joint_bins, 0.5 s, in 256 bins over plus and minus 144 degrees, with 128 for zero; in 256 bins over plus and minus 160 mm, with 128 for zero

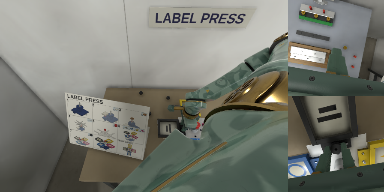R joints 16 90 -73 124 -147 52 -7, 175 -418 125, 0 0 -100, 72 -70 0, 23. L joints -30 67 52 131 113 -135 -68, 301 518 423, 30 30 -90, 71 -70 1, 0. Torso joints 516. Base. Head -43 49. Camera 79 -53 731, 48 -45 -76, -68 -73 0

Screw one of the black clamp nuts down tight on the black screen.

127 128 129 128 128 128 182 0 128 128 128 128 128 128 128 1 128 128 128 128 128 128
